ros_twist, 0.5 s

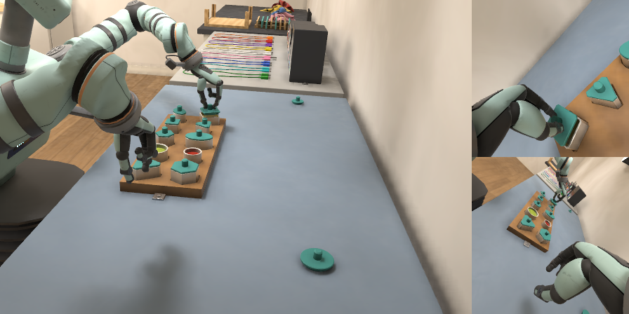R 504 -318 141, 0 0 -100, 34 94 0, 16, tips 12 19 104, 13 60 105, 6 36 62. L 542 234 75, 0 0 -100, -100 -2 0, 3, tips 13 -28 105, 13 -51 105, 5 -37 58. Base. Camera 702 -926 463, -6 90 -42, 99 9 5

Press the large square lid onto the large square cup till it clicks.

right_twist: {linear: {x: 0.000, y: 0.000, z: 0.000}, angular: {x: 0.00, y: 0.00, z: 0.00}}
right_gripper: {position: 0.017}
right_thumb: {thumb_x: 0.000, thumb_y: 0.000, thumb_z: 0.000}
right_index: {index_x: 0.000, index_y: 0.000, index_z: 0.000}
right_middle: {middle_x: 0.000, middle_y: 0.000, middle_z: 0.000}
left_twist: {linear: {x: -0.004, y: 0.003, z: -0.008}, angular: {x: 0.00, y: 0.00, z: 0.00}}
left_gripper: {position: 0.000}
left_thumb: {thumb_x: 0.000, thumb_y: 0.000, thumb_z: 0.000}
left_index: {index_x: 0.000, index_y: 0.000, index_z: 0.000}
left_middle: {middle_x: 0.000, middle_y: 0.000, middle_z: 0.000}
cmd_vel: {linear: {x: 0.000, y: 0.000}, angular: {z: 0.000}}
